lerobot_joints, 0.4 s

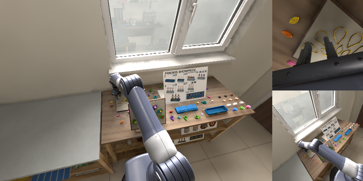R joints -17 73 40 0 67 -35, 671 182 64, 0 -1 -100, 79 -62 1, 32. Torso joints 497. Base. Camera 22 140 785, 69 -12 -71, -17 -98 0
{"j1.pos": -16.7, "j2.pos": 72.9, "j3.pos": 40.3, "j4.pos": -0.4, "j5.pos": 66.7, "j6.pos": -35.0, "grip.pos": 29, "t1.pos": 497.0, "forward.pos": 0.0, "left.pos": 0.0, "turn_left.pos": 0.0}

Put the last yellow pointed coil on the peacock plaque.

{"j1.pos": -22.5, "j2.pos": 79.3, "j3.pos": 29.1, "j4.pos": 0.2, "j5.pos": 71.3, "j6.pos": -36.9, "grip.pos": 36, "t1.pos": 497.0, "forward.pos": 0.0, "left.pos": -0.1, "turn_left.pos": 0.0}
